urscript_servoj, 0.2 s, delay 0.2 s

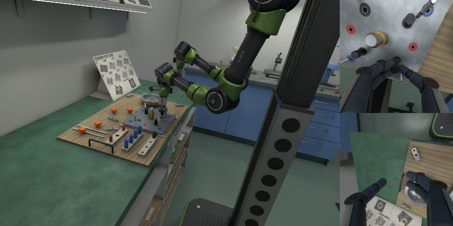R joints -3 -2 117 -58 -93 -117, 468 -338 204, 9 -33 -94, -24 91 -34, 42, tips 0 -30 145, 12 29 147, -12 29 147. L joints -30 8 91 30 -75 129, 460 -58 78, -3 3 -100, 17 -98 -4, 7, tips 0 13 144, 12 -12 145, -12 -11 145. Torso joints 774. Base. Camera 142 983 560, 23 -88 -41, -94 -31 12
servoj([-0.0584, -0.0392, 2.0471, -1.0138, -1.6215, -2.0448]) # right
rq_move(171) # right
set_thumb([0.000, -0.030, 0.145]) # right
set_index([0.012, 0.029, 0.147]) # right
set_middle([-0.012, 0.029, 0.147]) # right
servoj([-0.5238, 0.1319, 1.5918, 0.5232, -1.3092, 2.2497]) # left
rq_move(241) # left
set_thumb([0.000, 0.013, 0.144]) # left
set_index([0.012, -0.012, 0.145]) # left
set_middle([-0.012, -0.011, 0.145]) # left
set_torso([0.774])
set_base([0.000, 0.000, 0.0000])

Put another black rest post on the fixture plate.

servoj([-0.0587, -0.0403, 2.0487, -1.0140, -1.6218, -2.0448]) # right
rq_move(170) # right
set_thumb([0.000, -0.030, 0.146]) # right
servoj([-0.5312, 0.1600, 1.5338, 0.5117, -1.3168, 2.2608]) # left
rq_move(255) # left
set_thumb([0.000, 0.001, 0.139]) # left
set_index([0.012, 0.000, 0.141]) # left
set_middle([-0.012, -0.002, 0.141]) # left
set_base([0.000, 0.000, -0.0001])
